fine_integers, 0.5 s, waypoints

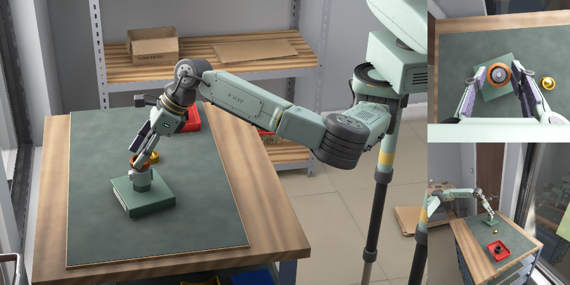R 832 29 140, 53 -6 -84, -11 -99 0, 49. Camera 908 1345 985, -16 -83 -53, -98 19 0
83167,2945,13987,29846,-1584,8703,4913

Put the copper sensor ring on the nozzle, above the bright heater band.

83113,3036,12738,29842,-1587,8704,4126
